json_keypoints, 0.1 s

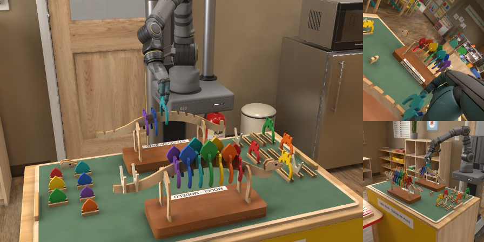R 447 -205 233, 0 0 -100, 100 -1 0, 28, tips 13 10 104, 13 65 105, 5 37 57. Base. Camera 1583 -530 653, -87 30 -39, 32 95 0
{"arm": {"points": [447.0, -205.7, 353.2, 423.1, -205.0, 233.2, 471.2, -205.3, 233.3], "thumb": [12.8, 9.9, 104.4], "index": [12.8, 64.6, 105.1], "middle": [5.4, 36.7, 56.6]}, "base": [0.0, 0.0, 0.000]}

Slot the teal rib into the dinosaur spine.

{"arm": {"points": [445.0, -211.8, 337.4, 428.7, -211.7, 217.4, 461.7, -211.9, 217.4], "thumb": [13.5, 15.8, 103.7], "index": [13.3, 59.2, 104.5], "middle": [5.4, 36.7, 56.7]}, "base": [0.0, 0.1, 0.000]}
